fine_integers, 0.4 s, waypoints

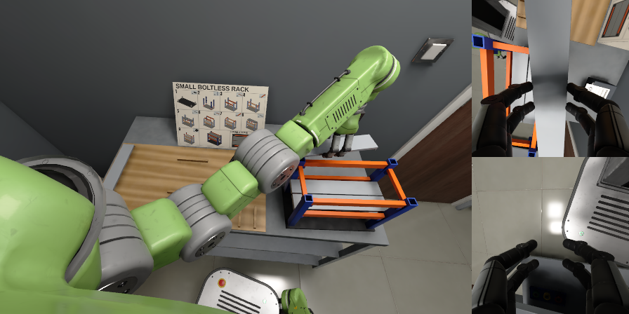R 158 -221 516, -1 -21 -98, -31 93 -19, 40, tips 18 -28 147, 18 28 147, -18 28 147, -18 -28 147. L 573 -110 1124, -2 2 -100, 89 45 -1, 51, tips 18 32 146, 18 -35 147, -18 -33 146, -18 33 147. Base. Head 20 55. Camera 101 23 1626, 54 20 -82, 34 -94 0
15778,-22081,51604,4859,-30443,3142,3966,1842,-2787,14667,1842,2778,14691,-1842,2778,14691,-1842,-2778,14691,57256,-11011,112434,-16380,-26462,-61,5071,1826,3195,14641,1842,-3476,14656,-1842,-3319,14647,-1842,3337,14658,0,0,0,3479,9582

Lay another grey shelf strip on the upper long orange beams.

15779,-22081,51601,4858,-30446,3130,3980,1842,-2816,14724,1842,2811,14698,-1842,2811,14698,-1842,-2811,14698,54155,-20406,111801,-18404,-25399,16,3582,1804,2281,14450,1842,-2221,14418,-1842,-1883,14364,-1842,1908,14371,3,-3,2,3475,9581
